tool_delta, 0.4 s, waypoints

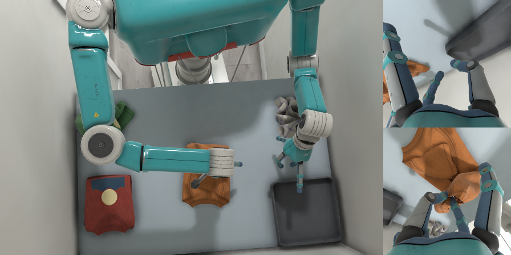R 73 996 15, 0 100 0, 3 0 100, 0, tips 0 -5 122, 75 0 122, 0 9 124, -83 0 119. L 307 1001 11, -11 86 -50, 98 17 9, 22, tips 0 17 123, 96 0 109, 0 -18 123, -96 0 109. Base. Camera 1932, 0 99 13, 100 0 0

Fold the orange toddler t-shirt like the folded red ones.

R500457530502499500499t500530471i500500500m500457451r498500499 L500500500i499500501m500500500r500500500
